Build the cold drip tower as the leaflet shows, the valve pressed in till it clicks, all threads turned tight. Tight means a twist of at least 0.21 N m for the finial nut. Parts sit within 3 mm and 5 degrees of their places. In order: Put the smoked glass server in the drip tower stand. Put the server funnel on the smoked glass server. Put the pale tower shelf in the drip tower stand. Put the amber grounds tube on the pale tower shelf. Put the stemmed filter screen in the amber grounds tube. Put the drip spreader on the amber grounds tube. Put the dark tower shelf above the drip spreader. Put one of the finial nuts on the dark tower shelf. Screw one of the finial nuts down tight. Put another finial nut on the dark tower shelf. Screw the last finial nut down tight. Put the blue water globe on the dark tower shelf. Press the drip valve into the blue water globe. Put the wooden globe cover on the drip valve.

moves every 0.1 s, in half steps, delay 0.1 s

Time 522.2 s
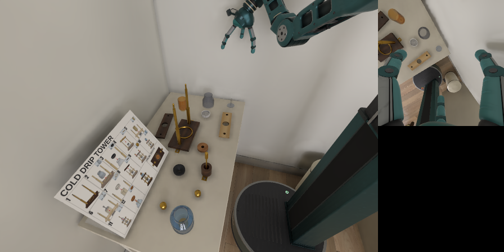C544 R555587480497599515598500520148t500416653i573542653m427542653e586556415

hold
R502504490506498502500t500506500i495497500m505497500
R505508476516496504500t500512500i490494500m510494500
R509512463525494507500i490494500m510494500
R510512455533490510500t500509500i491495500m509495500
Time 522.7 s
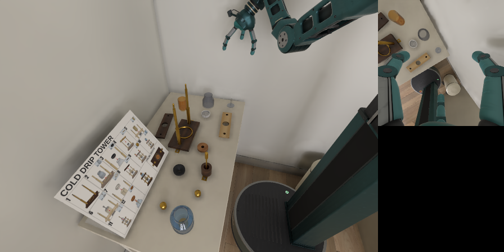C544 R556589476494597525597501522131t500426653i564537653m436537653e587564408

R511516447541488511500t500506500i491495500m509495500
R513518443547486511500t500505500i491495500m509495500
R512520438549484512500t500505500i491495500m509495500
R513520435550484510500t500507500i497498500m503498500
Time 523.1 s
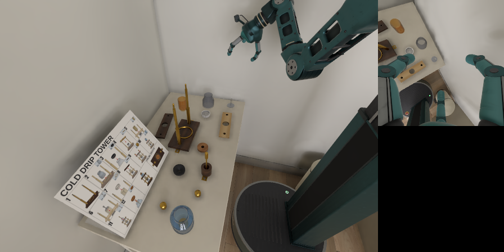C544 R558592465482582554595500532111t500433653i554531653m446531653e593580385

R512518432547484506500t500508500i497498500m503498500
R512514432540486502500t500501500i495497500m505497500
R511506440532488501500t500512500i478487497m522487497
R510494450523490500500t500501500i499500500m501500500
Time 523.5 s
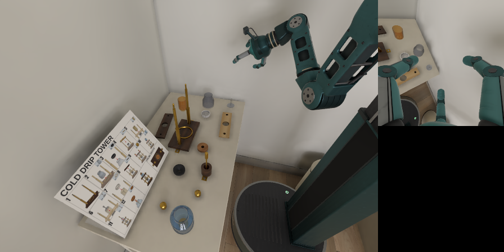C544 R561594452473563573591491541095t500440653i546527653m454527653e597587359

R507490469515494499500t500508500i494497500m506497500
Rt500497500i511506501m489506501
R500500500i507504500m493504500
R499502502500500500500
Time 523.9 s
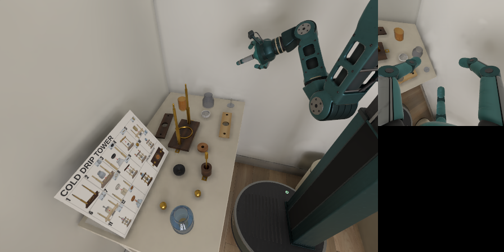C544 R561592448471557577590488542094t500443653i547527653m453527653e598587353

hold
hold
B504500499
B514500495
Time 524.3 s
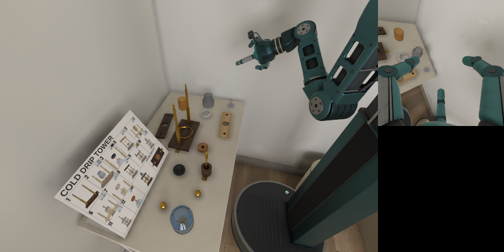C544 R561592448471557577590488542100t500442653i550529653m450529653e597587352

B528500490
B542499485
B552499482
B559499480
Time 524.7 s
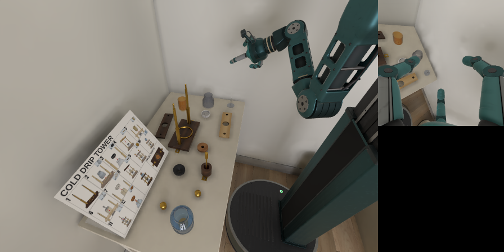C544 R551592454474557578591488539100t500442653i550529653m450529653e582587357

B563499479
B562499479
B557499480
B549499483
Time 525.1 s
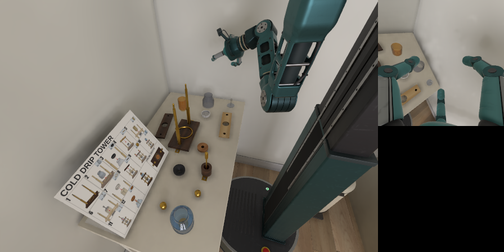C544 R531593465479557579594488533100t500442653i550529653m450529653e558587366

B538499487
B525500492
hold
hold
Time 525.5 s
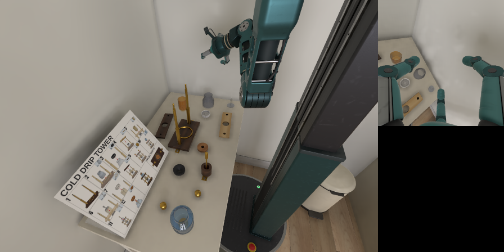C544 R523593470482558580594488530100t500442653i550529653m450529653e548587370

hold
hold
hold
hold
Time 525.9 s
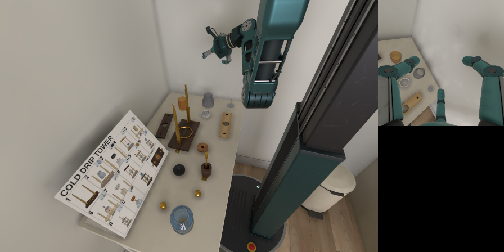C544 R525592469481557580594488531100t500442653i550529653m450529653e548587370

hold
hold
hold
R500514506
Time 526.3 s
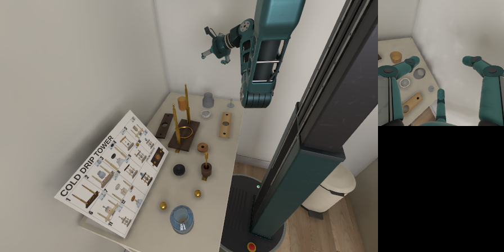C544 R524593469481557580594488531100t500442653i550529653m450529653e548587370

R494534517
R490550522
R489558524
R488570527
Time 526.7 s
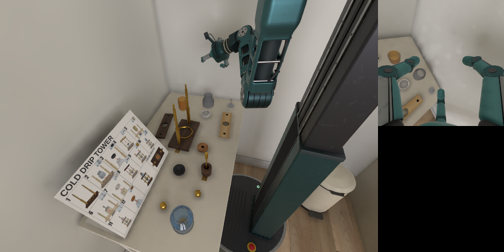C544 R523602474482557580594488531100t500442653i550529653m450529653e548587370

R490578533501500498500
R489584536503498492500
R487586540503496486500
R487584540499494478500
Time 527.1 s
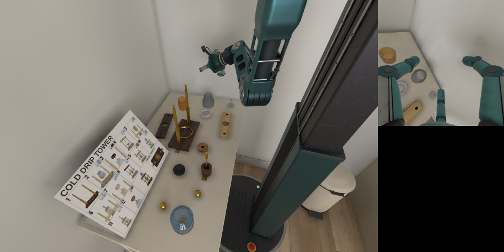C544 R520619481483557580593483532100t500442653i550529653m450529653e548587375

R491576537496492475500
R493562530494492476500
R496550522493492478500
R496538516492494482500
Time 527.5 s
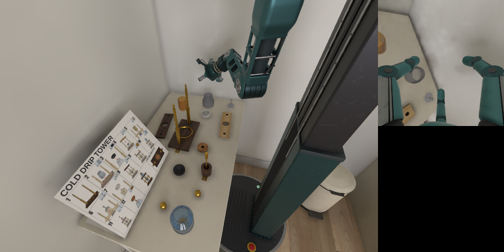C544 R519633488489562578587469537100t500442653i550529653m450529653e546586384

R498532512492494486500
R499528508493496489500
R499526504495496492500
R497514501
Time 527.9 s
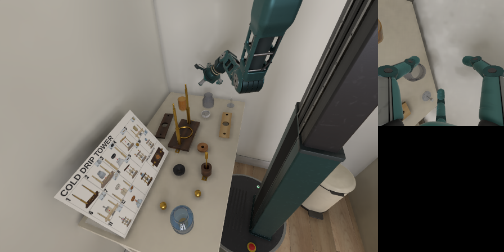C544 R518640490492567574583463542100t500442653i550529653m450529653e545584389

R500506500
R500500500
hold
hold
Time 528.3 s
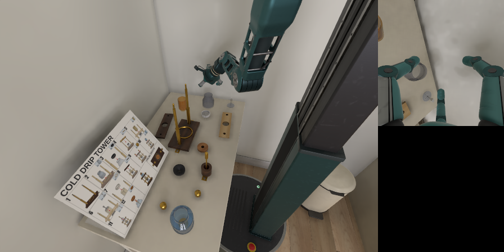C544 R518641490492567574583463542100t500442653i550529653m450529653e545584390

hold
R500504500
R500516500e500518500
R500534500e500536500
R500548500e500546500
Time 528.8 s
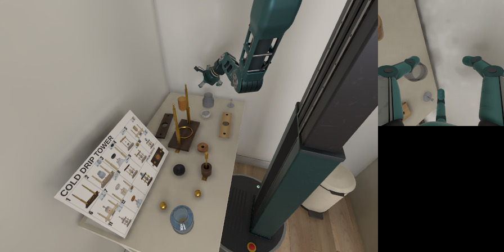C544 R518644490492567574583463542100t500442653i550529653m450529653e545588390

R500554500e499544502
R500550500e500542500
R500544500e500542500
R500536500e501542498
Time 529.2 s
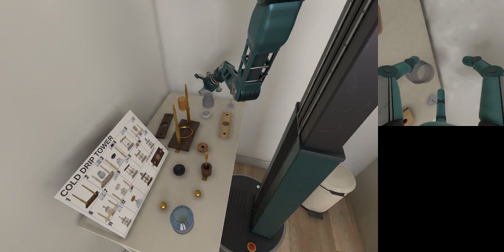C544 R518655490492567574583463542100t500442653i550529653m450529653e545597390

R500524500e501540498
hold
hold
hold
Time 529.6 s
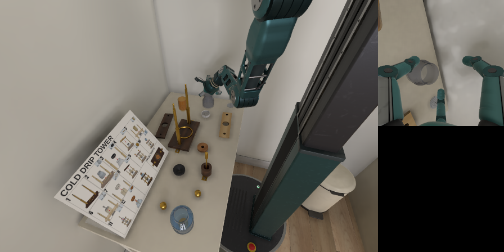C544 R518658490492567574583463542100t500442653i550529653m450529653e545602390

hold
hold
R498518499
R498538499
R498552499
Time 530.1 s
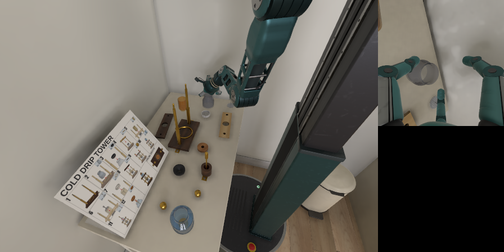C544 R518661490492567574583463542100t500442653i550529653m450529653e545602391

R498558499
R500558500
R500552500
R500540500
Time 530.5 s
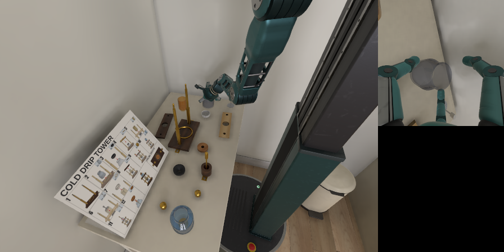C544 R518672490492567574583463542100t500442653i550529653m450529653e544600395

R500530500t500502500i498499500m502499500
R500522500t500503500i496498500m504498500
R501518498t500502500i499499500m501499500
Rt500503500i496498500m504498500
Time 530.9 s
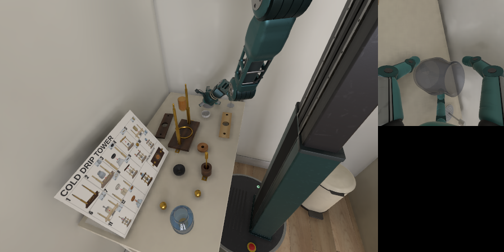C544 R518679490492567574583463542095t500444653i548528653m452528653e544599399

Rt500507499i491495499m509495499
R500500500t500500499i498499500m502499500
Rt500505499i493496499m507496499
Rt500508500i490494499m511493499
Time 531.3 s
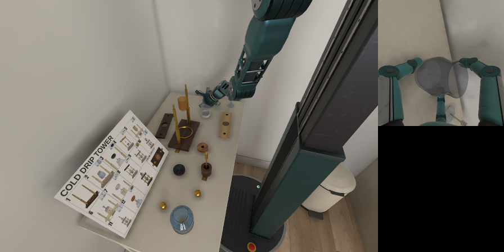C544 R518679490492567574583463542086t500447652i543525652m456526652e544599399

Rt500512499i486492498m515491498
hold
Rt500514498i489494498m517490497
hold
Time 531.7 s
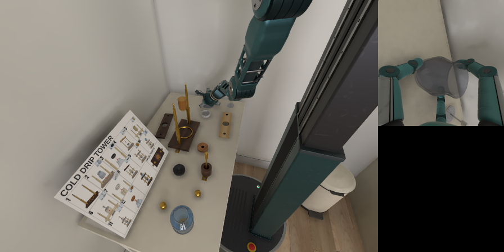C544 R518679490492567574583463543078t500449652i537521651m458524652e544599399

Ri491495499m516490497
Rm516490497
hold
R500490500m516489497
R501470498m515489497
R504454484500494500500m516489497
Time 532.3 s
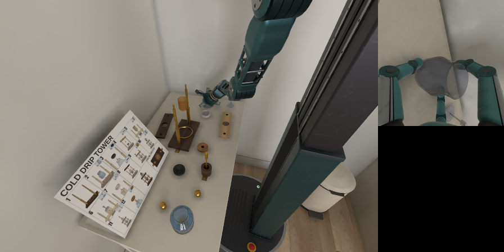C544 R518677490492567574583463543077t500450652i536521652m458524652e544600397

R510448461501486498500m516489497
R512458434501474498500m515488497
R507470411503464499500m515488497
R500482396503458499500m515488497
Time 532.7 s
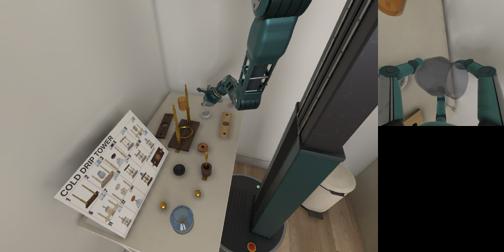C544 R519668477480567571574462556077t500450652i536521652m458524652e547604382

R493490391503452499500m515488497
R484494392501448498500m515487497
R475496393501446498500m515487497
R467496394500446500500m514487497
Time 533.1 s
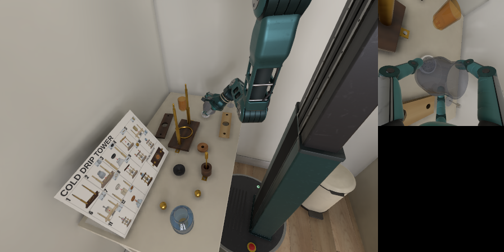C544 R516666454457567560548461578077t500450652i536521652m458524652e548605369

R459496398500446500500i493496499m514487497
R448494404498446499500m514486497
R439492410498448499500m514486496
R427490420498450499500m514486496
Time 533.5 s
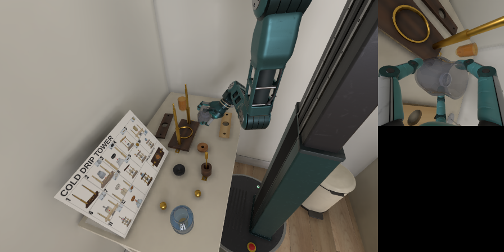C544 R505665433438568539515461591077t500450652i536521652m458524652e548605362

R416490433496454500500m514486496
R413492453496460500500i494496499m513486497
R416498473497468501500m513486497
R428508493497480501500m513486497
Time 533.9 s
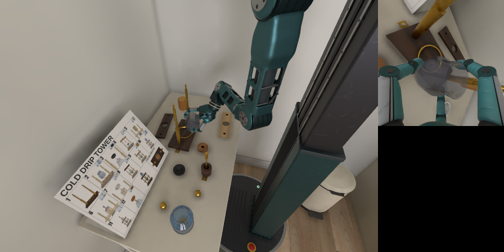C544 R487664421430569519488463592077t500450652i536521652m458524652e548605366

R445520505499490502500i494497499m513486497
R467528509m513486497
R485530505m513486497
R497522503i495497500m513486497
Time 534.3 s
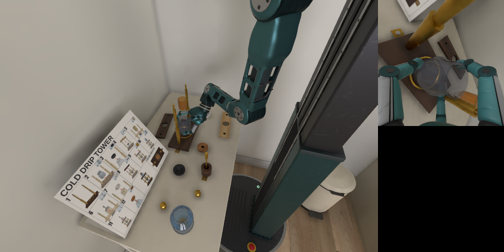C544 R479669422428568515484463592077t500450652i536521652m458524652e545605372

R500510500m513486497
Rt499513498m513485497
Rt499513498m513485497
Rt499513498m513485497
R502502501499500497500t499513498m513485497
R501506503497500497500t499513498m513485497
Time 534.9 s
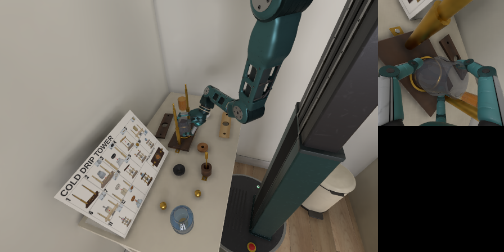C544 R479671422428568515485463592078t500450652i537521652m458524652e545605373

R501508503t499513498m513485497
R499510502t499513498i495497499m513485497
R500510500t499513498m512485497
R500510500t499513498m512485497
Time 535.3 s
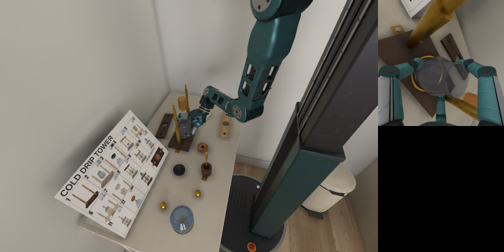C544 R479673422429569514484465592078t500450652i537521652m458524652e544605374

R501510498t499513498m513485497
R500510500t499513498m513485497
R500508500t499513498m513485497
Rt499513498m512485497
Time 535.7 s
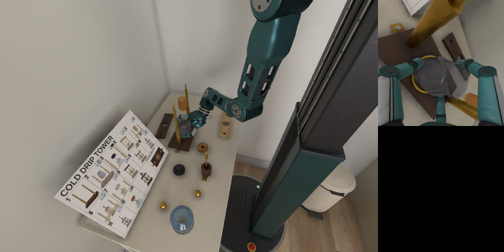C544 R479675422429569514484464592078t500450652i537521652m458524652e544605375

Rm512485497
R500500500m512485497
Rt499513498m512485497
Rm512485497
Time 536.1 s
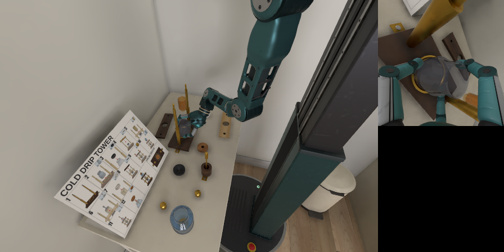C544 R479675422429569514484464592078t500450652i537521652m458524652e544605375

Rt499513498m512485497
Rt499513498m512485497
Rt499513498m512485497
R500502500t500508499i497498500m508492499
Rt500501500i499500500m501498500
Rt500499500i501500500m499500500
Rt500499500i501501500m499501500
Rt500498500i502501500m498501500
R500500500t500498500i502501500m498501500
R500494500t500493500i510506500m494504500
R501484498t500492500i513508500m492504500
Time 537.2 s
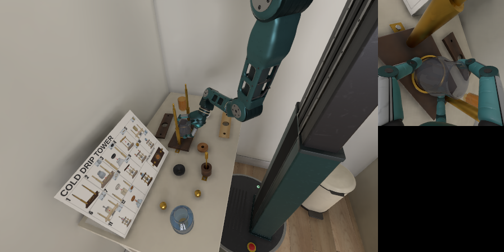C544 R479675422429569514484465592084t500446652i540523652m455526652e544605375

R501472498t500495500i510506500
R500458500t500499500i505503500m497502500
R506450500t500507500i493496500m505497500
R524448498t500512500i489494500m511494500
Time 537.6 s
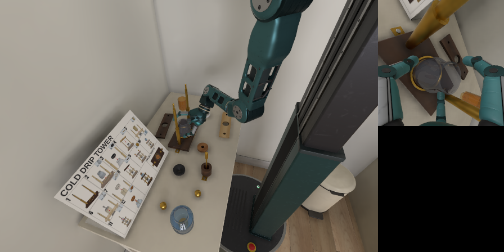C544 R479668422429569515484464592102t500440652i551529652m449530652e545605372

R547462489t500513500i489494500
R567488474t500510500i495497500m504497500
R574512450497500497500t500504500i496498500m504498500
R563522427489500490500i497498500m503498500
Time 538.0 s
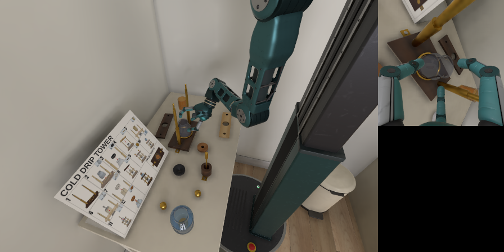C544 R490662418429569514484465592077t500454652i541523652m458524652e549605363

R539522412479500482500t500504499i492495499m509495499
R512518404472502471500t500501500i499499500m502499500
R488512404469506463500
R470508408470510459500i503502501
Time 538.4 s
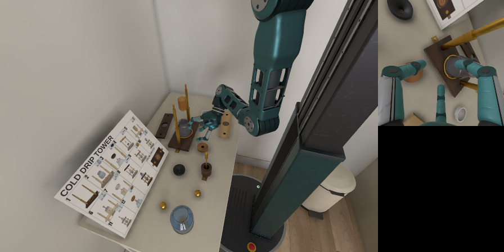C544 R497666399442581503481483597068t500457652i536521652m464521652e554604355

R460506413473516458500
R453502419477524458500
R449502424482530457500
R445504429489534462500
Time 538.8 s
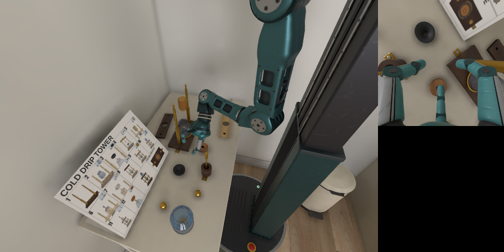C544 R490668381470595494493504600072t500456652i538522653m462522652e555605361

R446506433495536466500
R447506440500534472500
R452508450502530477500
R461512460504524484500
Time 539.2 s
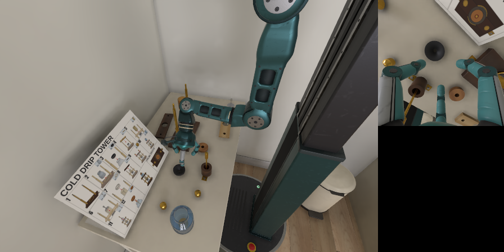C544 R480669368493600497519505598072t500456652i538522653m462522652e548605367

R470518472503516491500
R482522485502510494500
R489522494501508498500
R497514497500504500500
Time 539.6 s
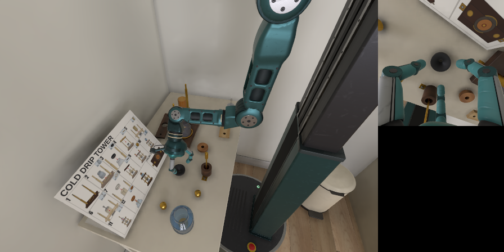C544 R475674363501600500530500595072t500456652i538522653m462522652e544605368

hold
hold
R499518502
R499538502
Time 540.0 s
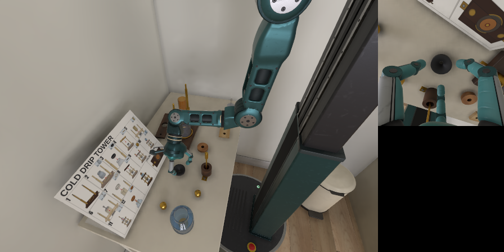C544 R474675363500600500531500595072t500456652i538522653m462522652e543605368

R500544500
R500538500t500502500i498499500m502499500
R502530501t500503499i496498499m504498499
R502520501t500502500i498499500m502499500
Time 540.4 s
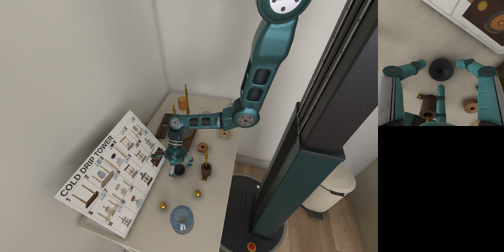C544 R474684363500600500531500595071t500457652i538522653m462522652e541605368

R500510500t500503500i496498500m504498500
Rt500500501i500500501m500500501
hold
Rt500502500i498499500m502499500
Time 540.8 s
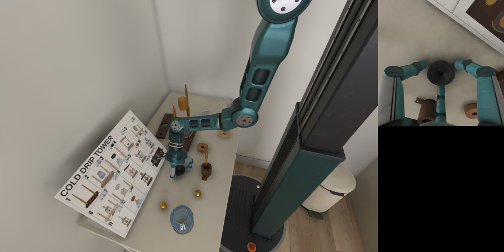C544 R474686363500600500531500595065t500459653i535520653m465520653e541605368

Rt500505500i495497500m505497500
Rt500505500
Rt500505500i495497500m505497500
Rt500505500i495497500m505497500
Rt500502500i499500500m501500500
Rt500504499i494497498m506497498
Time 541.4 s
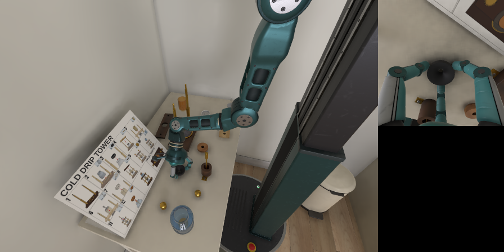C544 R474686363500600500531500595053t500465652i530517653m470517652e541605368

Rt500508497i489493496m511494496
Rt500512496i484491494m515491494
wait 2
R500478500499500502500
R499454502500502506500
R496436505500506511500
